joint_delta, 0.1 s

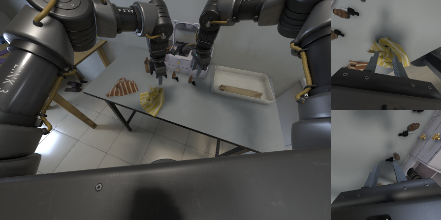R joints 111 20 -122 78 -67 21 45, 631 -227 138, 7 1 -100, 97 22 7, 40. L joints 108 -9 -116 67 -71 25 89, 586 -12 135, 5 1 -100, -97 -23 -5, 40. Torso joints 627. Base. Head -5 58. Camera 120 -5 559, 53 -5 -85, -9 -100 0

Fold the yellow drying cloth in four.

R500505500504501498500500 L499494498493499502499500 B500500519 E500500
